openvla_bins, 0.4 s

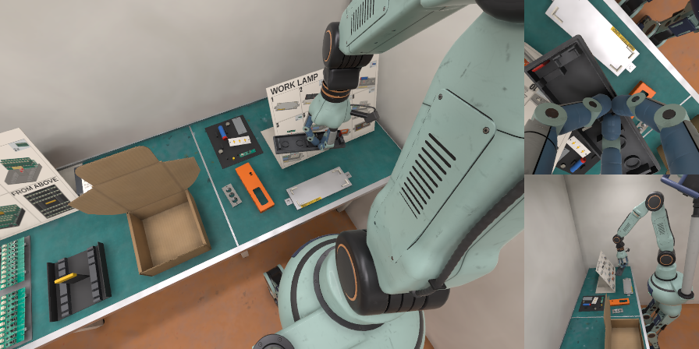R 155 -84 625, 2 57 82, -79 51 -34, 4, tips 0 -9 146, 7 5 145, -11 6 145. Base. Head -25 63. Camera 785, 0 -45 -89

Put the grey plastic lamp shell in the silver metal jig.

129 132 133 128 128 128 15 128 128 128 129 128 129 128 128 128 128 128 128 128 128
